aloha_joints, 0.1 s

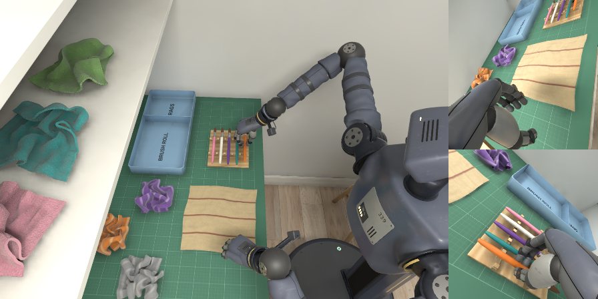R joints 34 112 -60 125 59 -31 52, 388 -476 833, 0 0 -100, 99 -17 0, 6, tips 15 36 125, 23 58 125, 6 58 125, -10 41 58, -21 40 53. L joints 71 34 -66 115 67 -74 21, 480 19 903, 0 0 -100, -58 82 0, 45, tips 15 -17 124, 21 -77 126, 4 -77 125, -12 -78 122, -28 -80 109. Torso joints 588. Base. Camera 581 355 1840, -8 -62 -78, -99 12 0
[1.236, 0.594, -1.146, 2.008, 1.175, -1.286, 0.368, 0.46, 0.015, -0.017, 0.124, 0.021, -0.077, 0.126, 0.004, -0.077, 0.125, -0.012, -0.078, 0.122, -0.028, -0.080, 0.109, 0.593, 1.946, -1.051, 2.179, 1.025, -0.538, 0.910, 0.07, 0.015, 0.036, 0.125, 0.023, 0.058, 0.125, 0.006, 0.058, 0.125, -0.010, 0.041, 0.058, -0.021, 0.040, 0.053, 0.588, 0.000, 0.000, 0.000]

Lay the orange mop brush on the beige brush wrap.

[1.236, 0.593, -1.146, 2.005, 1.175, -1.286, 0.367, 0.47, 0.015, -0.017, 0.124, 0.021, -0.077, 0.126, 0.004, -0.077, 0.125, -0.012, -0.077, 0.122, -0.028, -0.080, 0.109, 0.602, 1.941, -0.982, 2.226, 1.053, -0.619, 0.926, 0.00, 0.016, 0.049, 0.121, 0.023, 0.053, 0.124, 0.006, 0.051, 0.122, -0.010, 0.042, 0.056, -0.021, 0.041, 0.052, 0.588, 0.000, 0.000, 0.000]
